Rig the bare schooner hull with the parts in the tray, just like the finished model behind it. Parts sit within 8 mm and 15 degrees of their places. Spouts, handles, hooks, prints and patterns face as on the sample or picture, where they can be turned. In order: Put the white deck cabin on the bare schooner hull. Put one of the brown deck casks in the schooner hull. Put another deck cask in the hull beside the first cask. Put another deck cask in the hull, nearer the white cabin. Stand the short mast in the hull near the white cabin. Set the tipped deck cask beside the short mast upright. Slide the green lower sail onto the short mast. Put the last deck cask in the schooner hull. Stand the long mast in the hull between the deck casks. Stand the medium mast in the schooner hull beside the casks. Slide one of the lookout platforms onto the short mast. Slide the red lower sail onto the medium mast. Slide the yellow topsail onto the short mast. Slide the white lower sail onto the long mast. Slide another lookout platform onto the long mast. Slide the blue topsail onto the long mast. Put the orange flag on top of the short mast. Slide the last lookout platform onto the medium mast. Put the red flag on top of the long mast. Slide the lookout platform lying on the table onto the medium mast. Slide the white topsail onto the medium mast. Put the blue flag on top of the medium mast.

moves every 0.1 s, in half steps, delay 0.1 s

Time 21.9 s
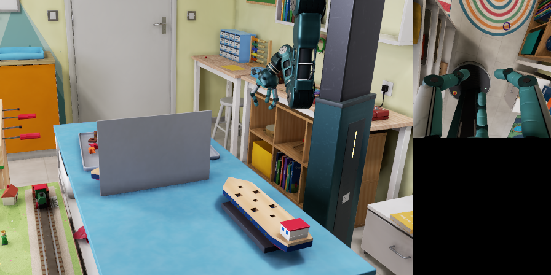C520 R568627731498598521599498515055t500464652i531518653m469518652e593601662

B522500507
hold
hold
hold
hold
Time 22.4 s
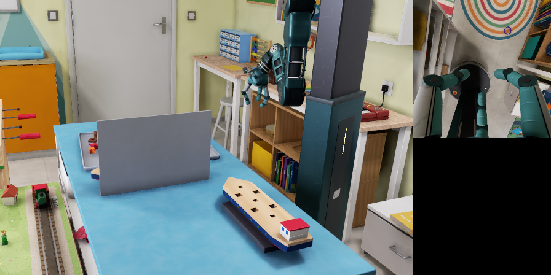C520 R561627736498598521599499517055t500464652i531518653m469518652e586601669

hold
hold
hold
hold
hold
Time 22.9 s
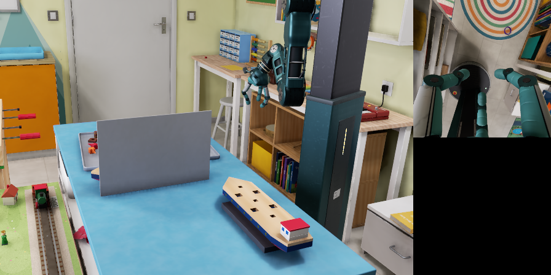C520 R561627736498598521599499517055t500464652i531518653m469518652e586601669

B500500503
B501500510
B502500521
B503500532
B504500542
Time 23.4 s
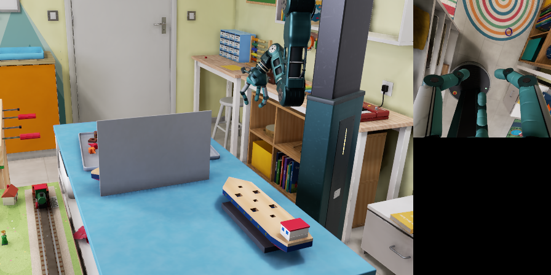C520 R558627735497598521598499521055t500464652i531518653m469518652e586601669

R498500498 B505500551
B505500558
B506500566
B507500572
B507501577
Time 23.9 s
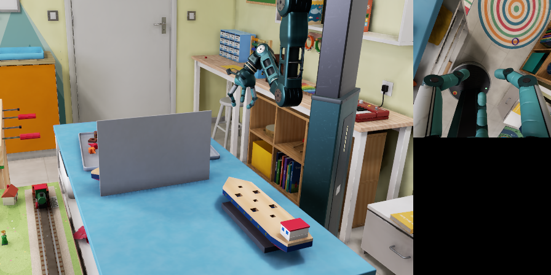C520 R542627726493598520592499540055t500464652i531518653m469518652e583601667

B507501580
B508501584
B508501585
B508501586
B508501585
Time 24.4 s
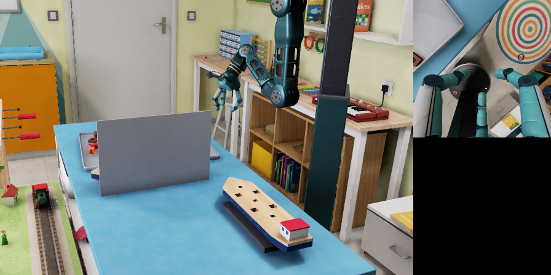C520 R522627709487598517576499565055t500464652i531518653m469518652e578601665

B508501582
B507501578
B507501574
B506501568
B506500561
